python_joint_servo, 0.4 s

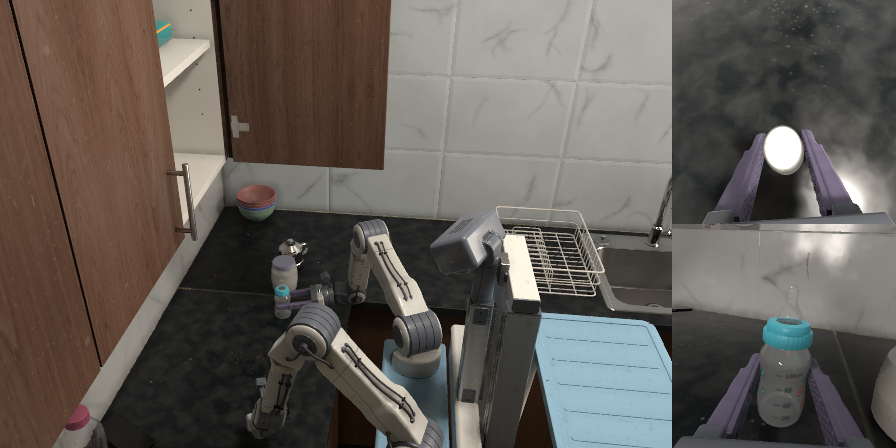R joints 62 65 101 103 81 14, 711 -503 55, 97 23 -9, 23 -97 0, 50. L joints -14 36 128 112 30 23, 674 -27 20, 28 -55 -78, -89 -46 0, 40. Torso joints 700. Camera 333 1096 1305, 11 -86 -51, -99 -12 0
right.servo_j([1.090, 1.127, 1.755, 1.791, 1.422, 0.252])
right.gripper.move(0.050)
left.servo_j([-0.236, 0.635, 2.242, 1.949, 0.531, 0.399])
left.gripper.move(0.040)
torso.move(0.700)

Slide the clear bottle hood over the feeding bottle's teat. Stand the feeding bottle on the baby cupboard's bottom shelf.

right.servo_j([1.082, 1.079, 1.804, 1.790, 1.422, 0.251])
right.gripper.move(0.040)
left.servo_j([-0.239, 0.591, 2.244, 1.883, 0.516, 0.478])
left.gripper.move(0.031)
